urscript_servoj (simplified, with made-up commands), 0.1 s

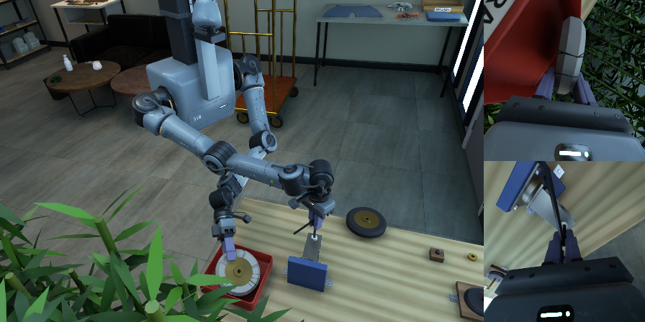R joints 66 -15 2 36 -32 -105 -40, 683 -51 169, 0 0 -100, -99 10 0, 11. L joints 41 -15 -76 65 16 -47 -39, 543 -308 92, 74 -48 -46, 50 -7 87, 38. Torso joints 437. Base. Camera 1129 -689 1014, -62 50 -60, 66 75 -7
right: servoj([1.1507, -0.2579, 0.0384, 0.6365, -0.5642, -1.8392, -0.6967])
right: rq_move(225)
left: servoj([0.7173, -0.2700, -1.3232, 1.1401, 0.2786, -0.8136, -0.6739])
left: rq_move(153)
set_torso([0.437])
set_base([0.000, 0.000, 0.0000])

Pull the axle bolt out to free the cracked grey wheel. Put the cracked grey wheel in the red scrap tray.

right: servoj([1.1537, -0.2572, 0.0381, 0.6319, -0.5625, -1.8371, -0.6981])
right: rq_move(255)
left: servoj([0.7177, -0.2772, -1.3311, 1.1000, 0.2852, -0.7750, -0.6679])
left: rq_move(179)
set_base([0.000, 0.000, -0.0004])
